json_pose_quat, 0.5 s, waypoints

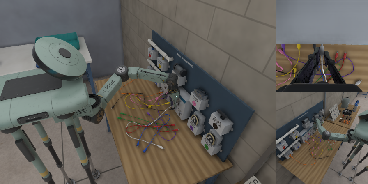R 829 -10 145, 21 0 -98, 0 -100 0, 13. Base. Camera 215 -833 1072, 28 72 -63, 93 -36 0
{"arm": {"position": [0.829, -0.010, 0.145], "rotation": [0.001, -0.995, 0.001, -0.104], "gripper": 0.013}, "base": [0.000, 0.000, 0.000]}

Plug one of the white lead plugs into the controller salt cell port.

{"arm": {"position": [0.842, -0.010, 0.146], "rotation": [0.001, -0.994, 0.000, -0.106], "gripper": 0.000}}
